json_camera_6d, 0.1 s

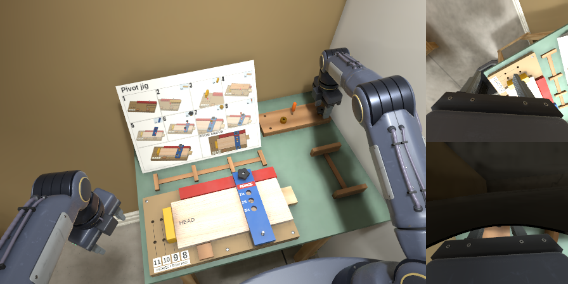R 396 -120 994, 16 54 82, 24 79 -57, 52. L -240 211 638, 4 57 82, 38 -77 51, 73. Base. Camera 1673, -4 -57 -82
{"right": {"position": [0.396, -0.120, 0.994], "rotation": [0.958, -0.286, 0.003, 0.237, 0.789, -0.567], "gripper": 0.052}, "left": {"position": [-0.240, 0.211, 0.638], "rotation": [-0.922, -0.292, 0.254, 0.384, -0.767, 0.514], "gripper": 0.073}, "base": [0.000, 0.000, 0.000]}

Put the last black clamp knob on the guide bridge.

{"right": {"position": [0.397, -0.116, 0.998], "rotation": [0.958, -0.286, 0.003, 0.237, 0.789, -0.567], "gripper": 0.052}, "left": {"position": [-0.239, 0.211, 0.638], "rotation": [-0.922, -0.291, 0.254, 0.384, -0.767, 0.514], "gripper": 0.073}, "base": [0.000, 0.000, 0.000]}
